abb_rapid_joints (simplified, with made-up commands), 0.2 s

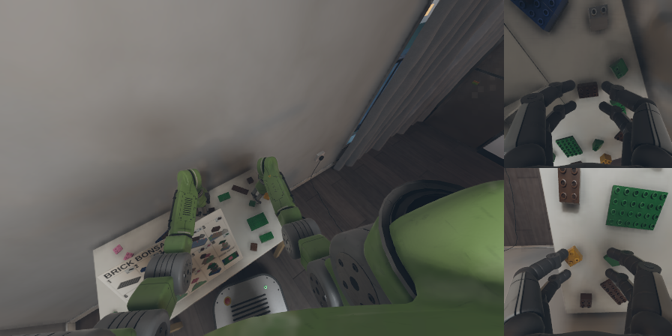R joints 1 -1 34 55 147 106 39, 506 -206 67, 0 1 -100, -27 96 1, 57, tips 19 -36 147, 18 36 147, -18 36 147, -18 -36 147. L joints -13 6 27 58 145 110 -36, 521 96 87, 1 -1 -100, 97 -23 2, 38, tips 18 27 146, 18 -27 146, -18 -26 146, -18 26 146. Torso joints 830. Base. Camera 104 -22 907, 57 -17 -81, -29 -96 0
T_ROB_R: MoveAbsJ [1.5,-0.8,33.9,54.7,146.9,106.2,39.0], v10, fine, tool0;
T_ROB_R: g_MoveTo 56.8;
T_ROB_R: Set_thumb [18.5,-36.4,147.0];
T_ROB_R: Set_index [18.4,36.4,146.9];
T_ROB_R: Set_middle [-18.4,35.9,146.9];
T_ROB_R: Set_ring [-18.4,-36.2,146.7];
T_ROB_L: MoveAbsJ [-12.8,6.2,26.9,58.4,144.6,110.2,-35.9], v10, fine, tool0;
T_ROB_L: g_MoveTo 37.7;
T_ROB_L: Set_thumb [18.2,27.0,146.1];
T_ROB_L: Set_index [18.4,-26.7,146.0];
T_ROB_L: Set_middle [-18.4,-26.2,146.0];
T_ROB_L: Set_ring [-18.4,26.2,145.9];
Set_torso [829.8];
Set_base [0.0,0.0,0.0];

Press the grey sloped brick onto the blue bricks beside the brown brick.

T_ROB_R: MoveAbsJ [1.4,-0.7,33.9,54.6,146.9,106.2,39.1], v10, fine, tool0;
T_ROB_R: g_MoveTo 57.0;
T_ROB_R: Set_thumb [18.5,-36.4,147.1];
T_ROB_R: Set_index [18.4,36.5,146.5];
T_ROB_R: Set_middle [-18.4,35.4,147.0];
T_ROB_R: Set_ring [-18.4,-36.5,146.7];
T_ROB_L: MoveAbsJ [-6.6,6.6,26.7,58.6,145.1,108.4,-37.2], v300, fine, tool0;
T_ROB_L: g_MoveTo 42.6;
T_ROB_L: Set_thumb [18.2,28.7,146.4];
T_ROB_L: Set_index [18.4,-28.8,146.3];
T_ROB_L: Set_middle [-18.4,-28.2,146.3];
T_ROB_L: Set_ring [-18.4,28.3,146.2];
Set_base [0.1,0.0,0.0];
